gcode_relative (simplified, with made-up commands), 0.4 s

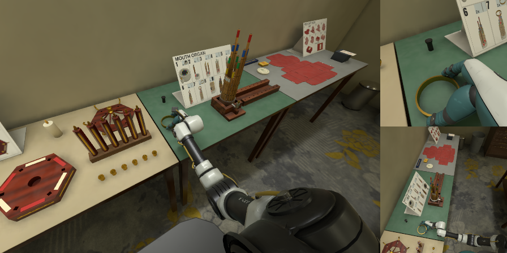R 650 -292 18, 53 47 -71, 70 -71 5, 85, tips 15 -2 125, 23 98 127, 6 98 125, -9 40 64, -21 39 58. Base. Head -32 44. Camera 86 -47 625, 57 -38 -73, -53 -85 3

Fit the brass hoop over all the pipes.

G91 G1 X-0.6 Y-1.1 Z7.8 A0.0 B0.0 C0.0 S68.3
M100 (middle) 0.0 -1.5 0.0
M100 (ring) -0.4 0.1 -3.3
M100 (little) 0.4 0.5 -2.6
